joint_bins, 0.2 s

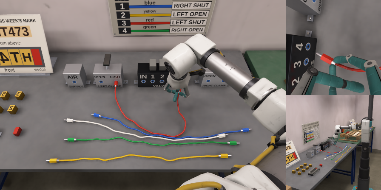R joints 42 62 -48 97 -130 79 59, 573 -406 925, 33 -20 -92, -79 48 -38, 35, tips 0 53 154, 8 3 200, -9 3 200. Torso joints 468. Base. Camera 40 -193 1594, 62 -7 -78, -13 -99 -2

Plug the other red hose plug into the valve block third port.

128 125 125 119 134 114 96 29 128 128 128 128 128 128 128 128 128 128 128 128 128
